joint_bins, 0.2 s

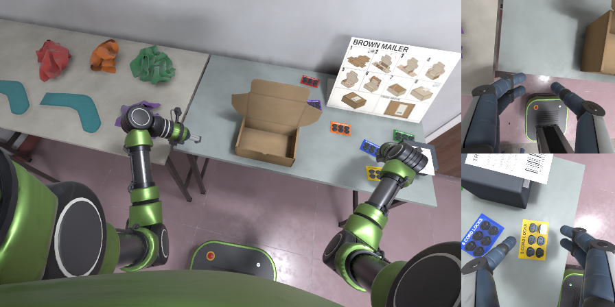R joints 30 10 88 10 -58 124, 542 -531 843, 2 -45 -89, -97 -23 10, 71, tips 0 -44 145, 12 43 147, -12 43 147. L joints 19 0 112 54 -105 80, 502 239 914, 34 -15 -93, -5 -99 14, 39, tips 0 29 145, 12 -28 147, -12 -27 146. Torso joints 656. Base. Camera 96 10 1642, 46 8 -89, 17 -99 0

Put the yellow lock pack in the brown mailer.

127 129 111 126 144 130 144 128 128 128 128 128 128 128 128 128 128 128 128 128 128 128 80 128 128 128 128 128 128 128 128 128 128 128 128 128
